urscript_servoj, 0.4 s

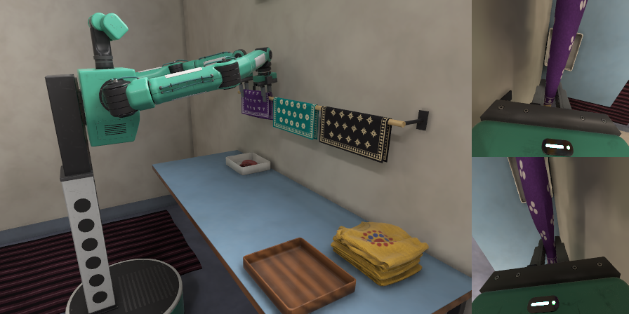R joints 101 17 -88 56 -89 93 -51, 782 -128 425, 13 1 -99, 99 0 13, 20. L joints 98 14 -83 54 86 -96 -50, 783 108 424, 14 0 -99, -99 0 -14, 20. Torso joints 737. Base. Camera -67 -1464 637, 42 85 -31, 89 -45 -3
servoj([1.7621, 0.2931, -1.5416, 0.9723, -1.5497, 1.6293, -0.8887]) # right
rq_move(209) # right
servoj([1.7188, 0.2451, -1.4484, 0.9430, 1.5005, -1.6730, -0.8793]) # left
rq_move(209) # left
set_torso([0.737])
set_base([0.000, 0.000, 0.0000])

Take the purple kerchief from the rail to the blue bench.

servoj([1.7773, 0.2936, -1.5355, 0.9738, -1.5429, 1.6466, -0.8888]) # right
rq_move(215) # right
servoj([1.7329, 0.2441, -1.4401, 0.9402, 1.5037, -1.6895, -0.8800]) # left
rq_move(213) # left
set_base([0.000, 0.000, 0.0002])
